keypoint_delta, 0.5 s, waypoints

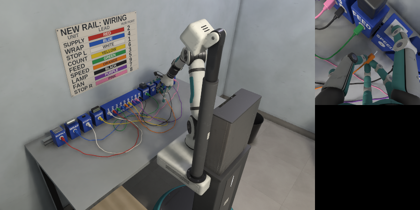R 23 900 1474, -46 88 10, 74 32 59, 10, tips 0 -12 146, 89 -29 145, 7 11 147, -8 11 145, -97 -31 142. Base. Camera 969, 0 57 82, 100 -1 0

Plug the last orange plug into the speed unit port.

R492507507505501509491495498t500503498i509497495m499496498r501499499l492497495 B500500500
